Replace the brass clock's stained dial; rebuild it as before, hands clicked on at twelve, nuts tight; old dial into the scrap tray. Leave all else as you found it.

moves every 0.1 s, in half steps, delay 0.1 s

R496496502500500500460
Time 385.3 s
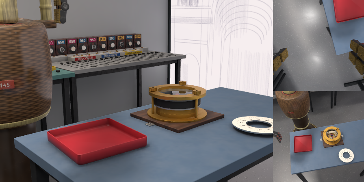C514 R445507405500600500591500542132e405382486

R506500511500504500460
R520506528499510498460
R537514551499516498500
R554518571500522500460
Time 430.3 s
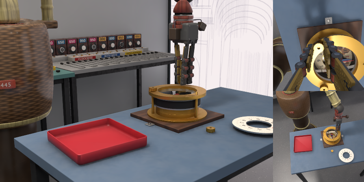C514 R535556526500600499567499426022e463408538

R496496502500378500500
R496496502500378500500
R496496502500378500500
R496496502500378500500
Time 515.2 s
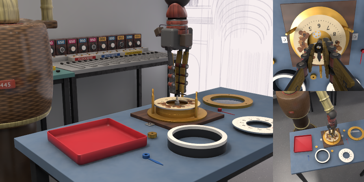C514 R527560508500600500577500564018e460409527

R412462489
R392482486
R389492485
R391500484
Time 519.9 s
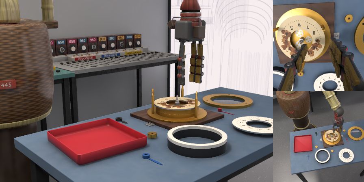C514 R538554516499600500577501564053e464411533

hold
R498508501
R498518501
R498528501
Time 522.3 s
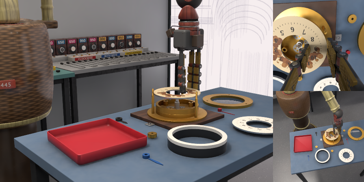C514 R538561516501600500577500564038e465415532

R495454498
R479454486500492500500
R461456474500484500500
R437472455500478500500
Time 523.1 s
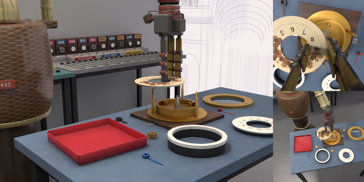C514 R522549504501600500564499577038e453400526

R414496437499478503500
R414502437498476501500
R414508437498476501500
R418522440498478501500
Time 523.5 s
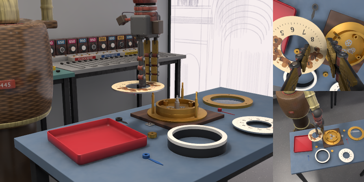C514 R502550489501600500548499588038e445396518

R421534443498478501500
R422542444499478503500
R422542444498478501500
R425542445498478501500
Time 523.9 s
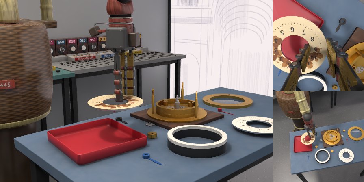C514 R485558476500600501533499595038e439398509

R429542449498478501500
R449538464498482501500
R469530480498490501500
R485516494498496501500
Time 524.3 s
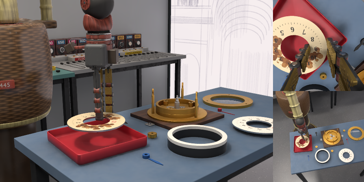C514 R473566467500600501520499598038e436403499

hold
hold
hold
R497506499
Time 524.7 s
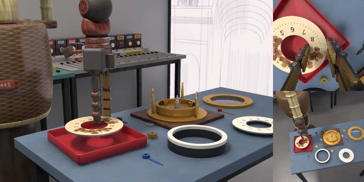C514 R472568467500600500518500598038e436405498

R499518498
R498526501
R498526501
R498522501
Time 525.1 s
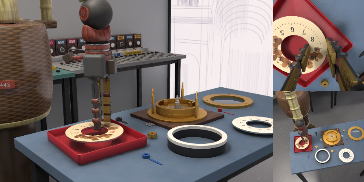C514 R472573466500600501518500598038e437408496

R496516502
R496510502
R498504501
R498500501
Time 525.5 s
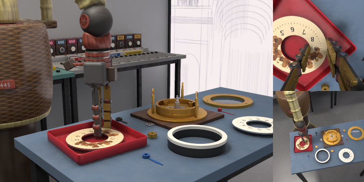C514 R472577466500600500518500598038e439411495

hold
hold
R496500502500500500510
R496500502500500500509
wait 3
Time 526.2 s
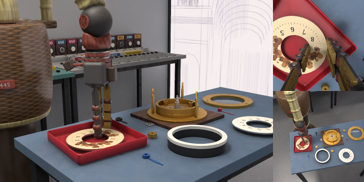C514 R472577466500600500518500598039e439412495

hold
hold
hold
R496484502
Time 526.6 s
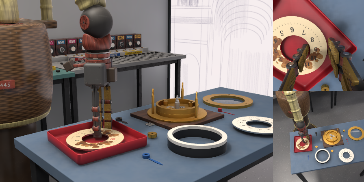C514 R472578466500600500518500598047e439412495

R498470501
R497460499
R501458502500498500506
R519454506500488500500
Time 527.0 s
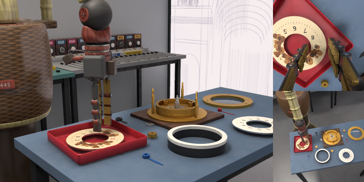C514 R472572466500600500518500598047e437408496

R541448509500480500500
R569448515500474500500
R588454520500470500500
R597456520500468500500
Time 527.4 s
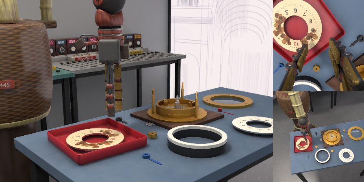C514 R480563468500600500505500600049e438403501

R596456521502470499500
R596456521502470499500
R596458521501470497500
R598466522499468498500
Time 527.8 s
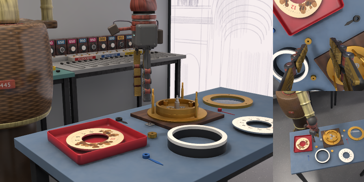C514 R504554473499600500480500598053e445403507

R603474522499468498500
R604484523500470500500
R603492522502470499500
R603496522501470497500
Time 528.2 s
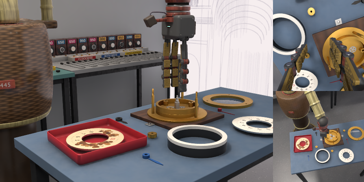C514 R527550477499600500458499591053e454408512

R603498522501470497500
R601504523499468498500
R599514524499468498500
R593534520501468497500
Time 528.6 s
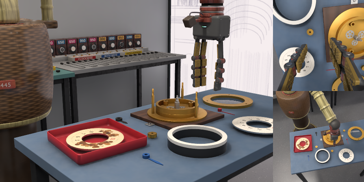C514 R549551482499600500438499578053e466421515

R585552518501470497500
R572564516500470496500e548636504
R563564516498472496500
R541554509498478496500
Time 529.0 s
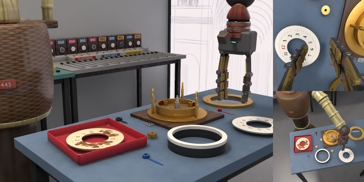C514 R568562485499600501422498562053e476444516

R519546506501484497500
R504524503500492496500
hold
R494494501499500498500
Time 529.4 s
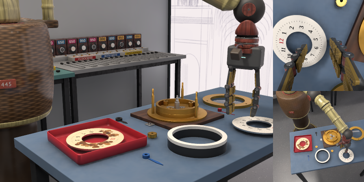C514 R573571486499600501416499554053e479462517

hold
hold
R494506501
R490516503
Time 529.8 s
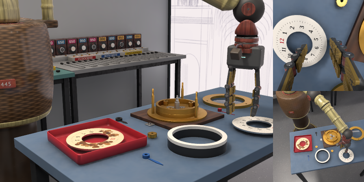C514 R573571486500600500416499554053e479462517

R488524504500498500500
R490522503499498498477
R492518502
R492508502
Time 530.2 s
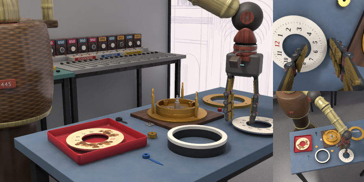C514 R572577486500600500416500554053e479466517

R492502502
hold
hold
hold
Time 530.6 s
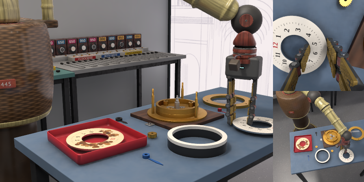C514 R572578486500600500416500554039e479467517

hold
hold
R493484504
R493468504
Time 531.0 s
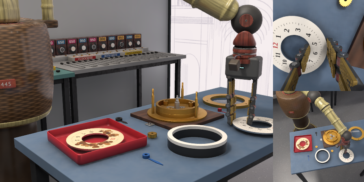C514 R572578486500600500416500554038e479467517

R491444505
R485424506500502500500
R473410513
R457410521
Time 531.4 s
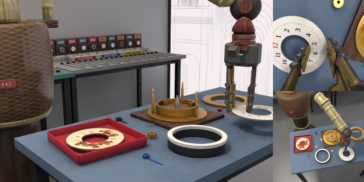C514 R571569487500600500416500554038e478456518

R442414531500502500500
R431422537
R420446541501502502500
R411472546
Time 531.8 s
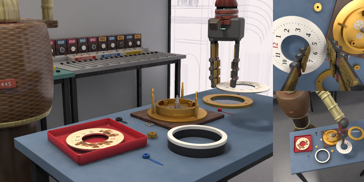C514 R561552492501600500417501555038e472428521

R406490549
R406494549501502502500
R404496550
R404496550501502502500
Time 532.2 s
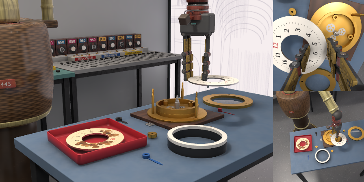C514 R539549504501600500417500556038e463411526

R404496550
R409500547501502502500
R432514534
R459526520
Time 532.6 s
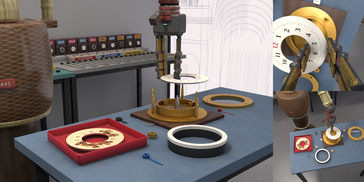C514 R520550514501600500418500558038e455400531

R482524510
R493514504
hold
hold
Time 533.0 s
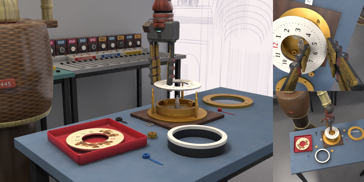C514 R517555515499600501418499558038e455401531

R496494500499502498500
hold
R498496501
hold
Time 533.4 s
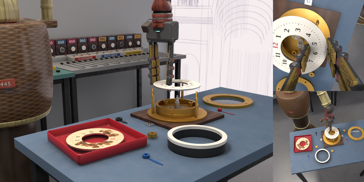C514 R517555515500600501419500558038e455401531

hold
R498504501
R496512502
R496520502
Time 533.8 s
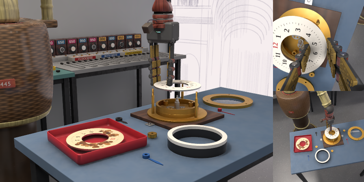C514 R517556515500600501419499558038e455401531

R498522501
R498520501
R498514501
R498508501
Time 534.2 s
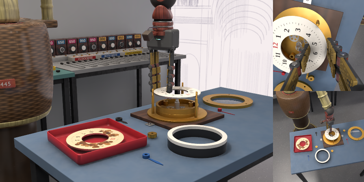C514 R517561515500600501419499558038e457405531

R496504500
R496500500
hold
hold
R496502502
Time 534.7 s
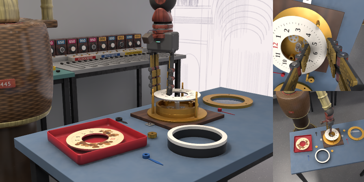C514 R517563515500600501419500558038e458406530

R496510502
R496516502
R498516501
R498512501
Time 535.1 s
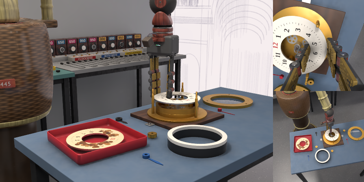C514 R517566515500600501419499558038e459408530

R498506501
R498504501
R496502500
R496500500
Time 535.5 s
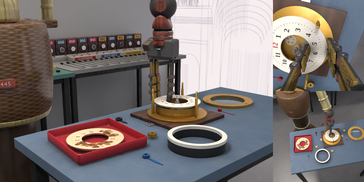C514 R517568515500600501419499558038e460410530

hold
R498496501
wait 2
R498500501
R498504501
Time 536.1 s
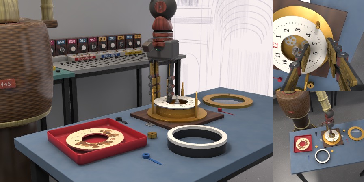C514 R517569515500600501419499558038e460411530

R496504502
hold
hold
R496500500500500500512
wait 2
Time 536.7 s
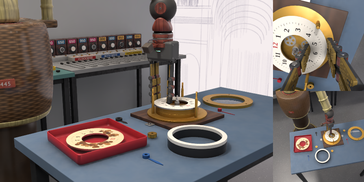C514 R517570515500600501419500558038e461412530

hold
hold
R498494501
hold
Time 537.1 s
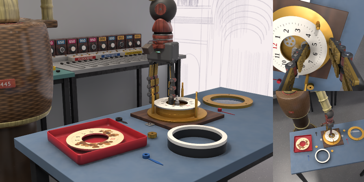C514 R517570515500600501419499558050e461412530

hold
hold
R498484501
R498468501500504500483
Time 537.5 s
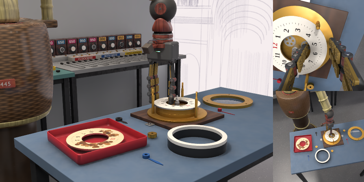C514 R517570515500600501419499558050e461412530

R498448501500522500500
R493434499500544500500
R482420496500566500500
R464420488500582500500
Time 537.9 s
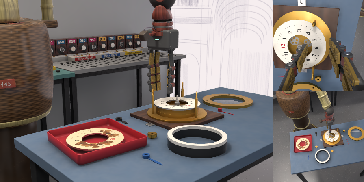C514 R517559515500600500434500575048e457405531

R439444476500586500500
R415478464501584502500
R402502462501582502500
R407512462501582502500
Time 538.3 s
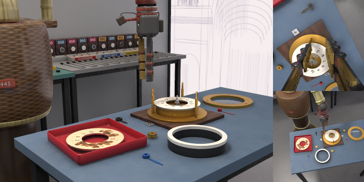C514 R503550509501600500490500599033e447394529

R417536468501582502500
R431562474499582503500
R444578480498580501500
R457578484498574501500
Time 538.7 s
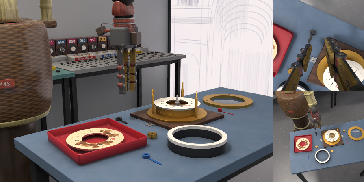C514 R488558503500600501541499591033e443395522

R475562491500556500500
R486542496500536500500
R496518500499518498500
hold
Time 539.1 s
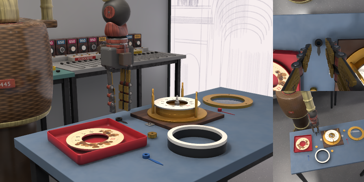C514 R483572501500600500576500565033e447404517

hold
hold
R496506502
R498516501
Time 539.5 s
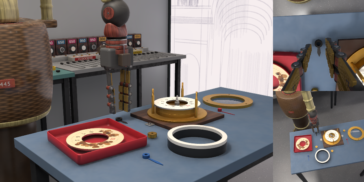C514 R483573501501600500577500564033e447405517

R496524502
R498522501500500500467
R498516501
R497510499
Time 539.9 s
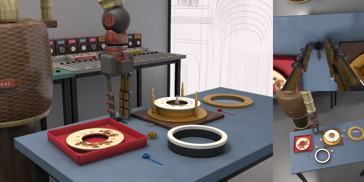C514 R483578501500600500577500564033e450409516

hold
R496498502
hold
hold
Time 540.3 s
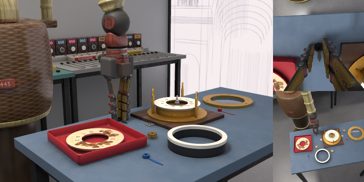C514 R482579501500600500577500564019e450410516

hold
hold
R497486499
R497470499
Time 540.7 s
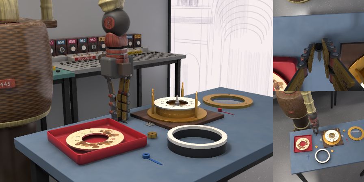C514 R482579501500600500577500564019e450410516

R500446500
R502426504
R514406504
R526398506
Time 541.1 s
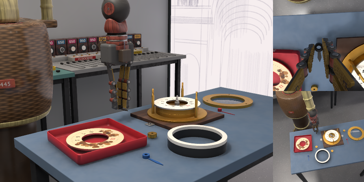C514 R483569501501600500577499564018e446402518

R549408507
R570430512
R592460514
R603484515
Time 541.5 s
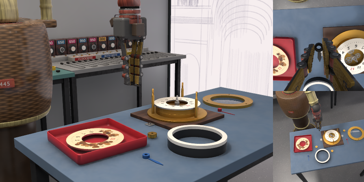C514 R495550503500600500577500564018e442392524

R607496517
R605498518
R595510517
R583526514
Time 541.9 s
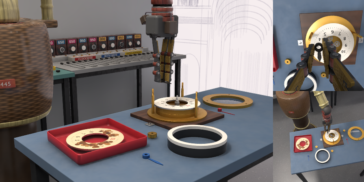C514 R519550506499600500577501564018e452399527

R550540509501502497500
R519544506
R498532501
R496514500
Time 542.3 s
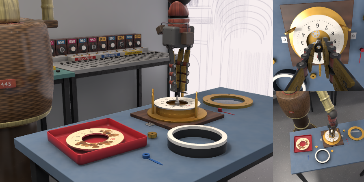C514 R528559508499600501578500563018e460409527

R496502500499500498500
hold
hold
R498502501
